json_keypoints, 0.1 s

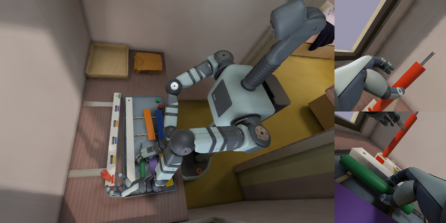R 490 185 818, 29 25 -92, 95 4 31, 22, tips 13 22 104, 19 57 105, 4 57 105, -9 35 48. L 629 292 952, 80 -59 -2, -59 -80 2, 45, tips 13 -10 104, 20 -68 105, 5 -68 105, -8 -33 55. Base. Camera 546 391 1727, -22 -49 -84, -98 11 19
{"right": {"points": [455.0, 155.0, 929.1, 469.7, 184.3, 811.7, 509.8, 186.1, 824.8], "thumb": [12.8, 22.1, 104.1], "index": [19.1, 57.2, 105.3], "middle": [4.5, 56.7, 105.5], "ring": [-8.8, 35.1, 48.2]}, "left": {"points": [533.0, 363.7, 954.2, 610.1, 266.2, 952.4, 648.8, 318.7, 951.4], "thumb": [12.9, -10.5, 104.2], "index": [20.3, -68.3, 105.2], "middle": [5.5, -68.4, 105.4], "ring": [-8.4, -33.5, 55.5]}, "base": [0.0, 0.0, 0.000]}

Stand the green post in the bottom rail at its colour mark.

{"right": {"points": [454.8, 154.3, 964.0, 476.8, 184.0, 849.0, 502.8, 185.1, 857.5], "thumb": [15.8, 47.2, 95.0], "index": [17.9, 44.8, 101.8], "middle": [4.3, 43.3, 100.1], "ring": [-8.8, 35.3, 47.8]}, "left": {"points": [520.2, 365.4, 1007.8, 597.1, 270.2, 985.3, 634.7, 323.7, 983.2], "thumb": [12.8, -10.6, 104.2], "index": [20.3, -68.0, 105.0], "middle": [5.1, -69.0, 105.0], "ring": [-8.4, -33.5, 55.6]}}
